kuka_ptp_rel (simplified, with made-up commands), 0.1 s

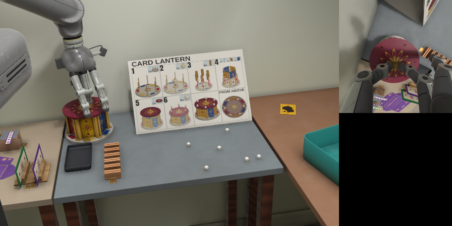R joints -35 89 -57 78 58 70 86, 669 4 124, -5 -4 -100, -80 -60 6, 11, tips 0 -18 175, 30 95 176, 0 15 177, -30 96 176. Torso joints 905. Camera -506 -407 688, 88 11 -46, 9 -99 -6

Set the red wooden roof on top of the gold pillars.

PTP_REL {A1 -0.02, A2 -0.02, A3 0.01, A4 0.05, A5 0.02, A6 -0.02, A7 -0.01}
GRIP(0.0)
